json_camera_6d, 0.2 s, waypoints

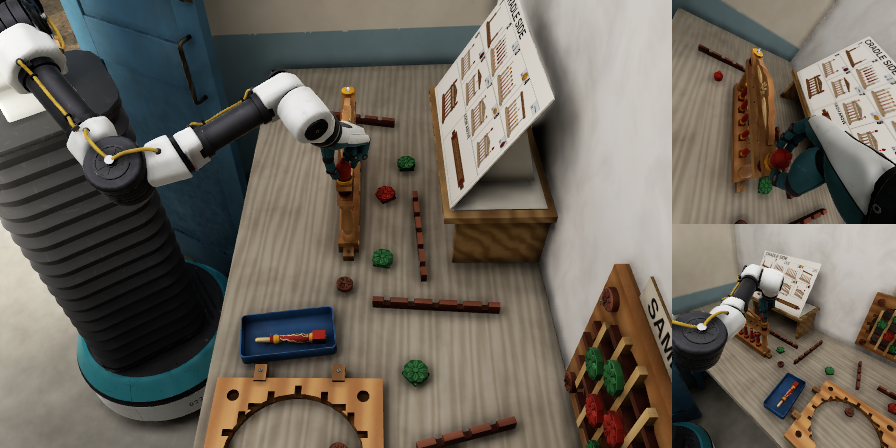R 13 -114 1174, 6 69 72, 60 -60 52, 31, tips 16 24 124, 24 70 125, 6 70 125, -10 42 58, -22 41 52. Base. Camera 1024, -6 -68 -73
{"arm": {"position": [0.013, -0.114, 1.174], "rotation": [-0.795, -0.404, 0.453, 0.603, -0.604, 0.521], "gripper": 0.031, "thumb": [0.016, 0.024, 0.124], "index": [0.024, 0.070, 0.125], "middle": [0.006, 0.070, 0.125], "ring": [-0.010, 0.042, 0.058], "little": [-0.022, 0.041, 0.052]}, "base": [0.000, 0.000, 0.000]}

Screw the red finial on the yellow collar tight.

{"arm": {"position": [0.014, -0.115, 1.174], "rotation": [-0.961, -0.153, 0.232, 0.270, -0.711, 0.649], "gripper": 0.031, "thumb": [0.015, 0.024, 0.124], "index": [0.024, 0.070, 0.125], "middle": [0.006, 0.070, 0.125], "ring": [-0.009, 0.040, 0.061], "little": [-0.022, 0.040, 0.056]}, "base": [0.000, 0.000, 0.000]}
